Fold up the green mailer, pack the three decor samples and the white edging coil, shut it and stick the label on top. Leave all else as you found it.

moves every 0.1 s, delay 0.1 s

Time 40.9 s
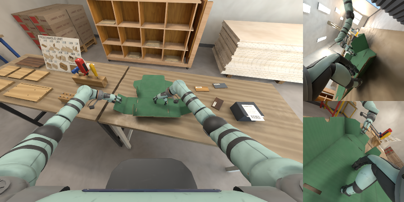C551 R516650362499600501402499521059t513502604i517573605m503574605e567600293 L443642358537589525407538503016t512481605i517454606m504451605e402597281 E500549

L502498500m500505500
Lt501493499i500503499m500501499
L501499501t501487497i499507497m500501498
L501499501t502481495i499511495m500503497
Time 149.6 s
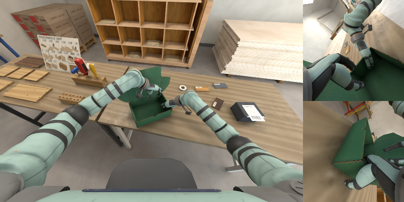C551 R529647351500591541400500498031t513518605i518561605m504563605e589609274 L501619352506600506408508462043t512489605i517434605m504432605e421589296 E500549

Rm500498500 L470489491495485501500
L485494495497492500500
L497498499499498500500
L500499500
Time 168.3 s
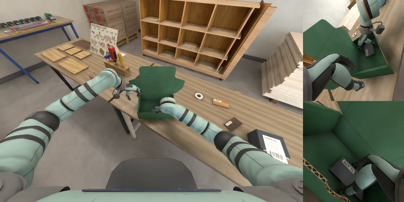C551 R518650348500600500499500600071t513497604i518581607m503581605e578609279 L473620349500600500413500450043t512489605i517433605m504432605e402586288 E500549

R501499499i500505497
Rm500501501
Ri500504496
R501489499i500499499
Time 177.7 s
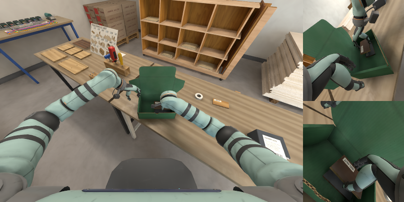C551 R518641348500600500499500600052t513511604i518576607m503575605e580605283 L473620349500600500413500450043t512489605i517433605m504432605e402586288 E500549

R501518499t501526494i499488500m500485498
R501508498500500500500t500509499i500496500m500495500
Rt500499500i500501500m500501500
R501499499t500499500i500501500m500501500
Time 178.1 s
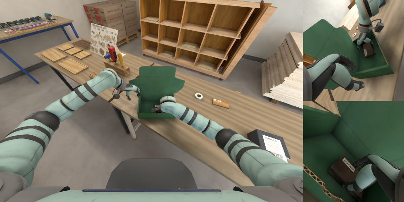C551 R518648348500600500499500600053t513510604i518576607m503576605e580607281 L473620349500600500413500450043t512489605i517433605m504432605e402586288 E500549

Rt500499500i500502500m500502500
Rt500499500i500502500m500502500
Rt500494500i500504500m500506500
Rt500487500i500507499m500508500
Ri500507498m500505500
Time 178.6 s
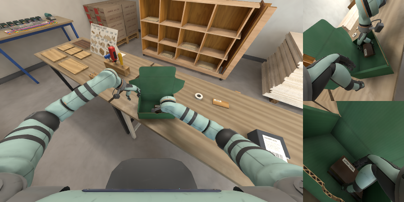C551 R518648348500600500499500600067t513503605i518582606m503582605e580607281 L473620349500600499413500450043t512489605i517433605m504432605e402586288 E500549

Rt500493500i500506498m500501500
Rt500499500m500497500
hold
Ri500499500
Ri500498501
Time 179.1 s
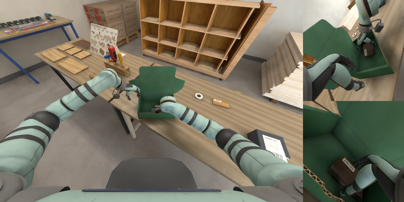C551 R518648348500600500499500600075t513497605i518587605m503582605e580607281 L473620349500600500413500450043t512489605i517433605m504432605e402586288 E500549

Ri500496501
Ri500496501
Ri500495500
Re502497503
R501498499
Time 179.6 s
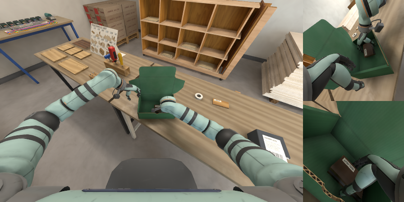C551 R518648348500600500499500600072t513497605i518582606m503582605e580607281 L473620349500600500413500450043t512489605i517433605m504432605e402586288 E500549

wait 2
R501499499
hold
R501486499
R501464499
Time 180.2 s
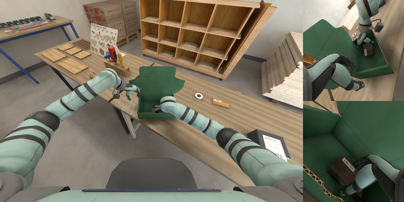C551 R519648348500600500499500600072t513497605i518581605m503582605e580607282 L473620349500600500413500450043t512489605i517433605m504432605e402586288 E500549

R503453498
R507454496500501500500
R517463492500502500500t500495499i500505500m500505500e510493503
R528475488500503500500e520496495
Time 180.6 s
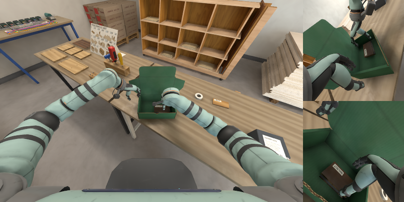C551 R520631348500600500500500600072t513497605i518581605m503582605e581604284 L473620349500600500413500450043t512489605i517433605m504432605e402586288 E500549

R538487485499504500500i500504500e527499486
R546495483499505500500e533500479
R550499484500506499500e535498475
R550501488500506499500
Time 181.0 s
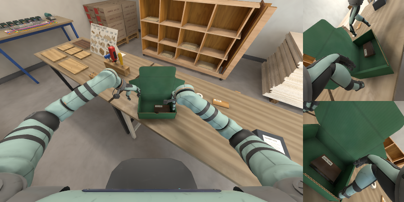C551 R536624342499600500506500600081t512493604i518587605m503586605e593604278 L473620349500600500413500450043t512489605i517433605m504432605e402586288 E500549

R550502494500506500500
R550503501500506500500
R550503507500506499500
R550504511500506499500
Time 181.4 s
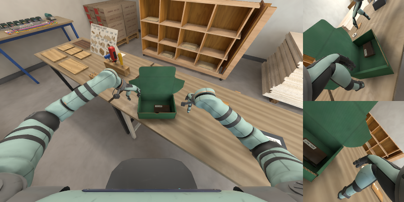C551 R561625340499600500516500599081t512492604i518586605m503586605e610599265 L473620350500600500413500450043t512489605i517433605m504432605e401586289 E500549

R549505514500506500500
R549505515500505500500
R550504515500505499500
R550504515500506499500
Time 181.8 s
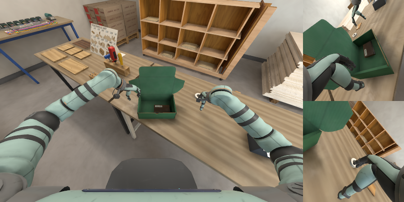C551 R580628346499600500523500597081t512492604i518586605m503586605e616595261 L473620350500600500413500450043t512489605i517433605m504432605e401586289 E500549

R549504515500506500500
R549504516501506500500
R549504516501506499500
R549504515500506499500
